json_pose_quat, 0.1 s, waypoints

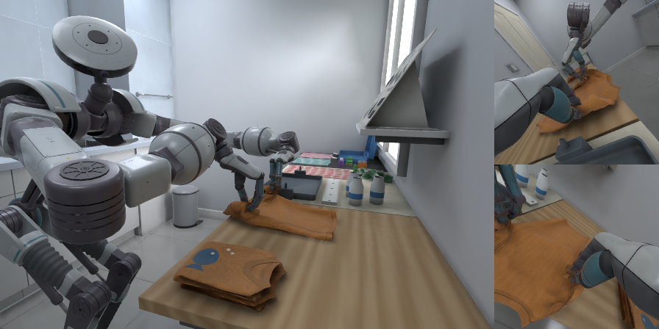R 698 -46 65, 5 -1 -100, 99 -13 5, 0, tips 21 48 154, 31 65 155, 5 62 155. L 766 172 66, -5 -42 -91, 12 90 -42, 0, tips 19 -48 154, 30 -65 156, 6 -63 154. Base. Camera 816 -886 358, -15 97 -19, 99 15 1
{"right": {"position": [0.698, -0.046, 0.065], "rotation": [0.020, 0.753, 0.658, 0.017], "gripper": 0.000, "thumb": [0.021, 0.048, 0.154], "index": [0.031, 0.065, 0.155], "middle": [0.005, 0.062, 0.155]}, "left": {"position": [0.766, 0.172, 0.066], "rotation": [0.012, -0.065, -0.974, 0.216], "gripper": 0.000, "thumb": [0.019, -0.048, 0.154], "index": [0.030, -0.065, 0.156], "middle": [0.006, -0.063, 0.154]}, "base": [0.000, 0.000, 0.000]}

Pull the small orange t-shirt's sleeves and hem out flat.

{"right": {"position": [0.694, -0.064, 0.084], "rotation": [0.017, 0.743, 0.669, 0.014], "gripper": 0.001, "thumb": [0.026, 0.086, 0.137], "index": [0.028, 0.041, 0.144], "middle": [0.007, 0.050, 0.148]}, "left": {"position": [0.766, 0.171, 0.066], "rotation": [0.015, -0.064, -0.975, 0.213], "thumb": [0.025, -0.086, 0.137], "index": [0.028, -0.038, 0.143], "middle": [0.007, -0.053, 0.149]}, "base": [0.001, 0.000, 0.000]}
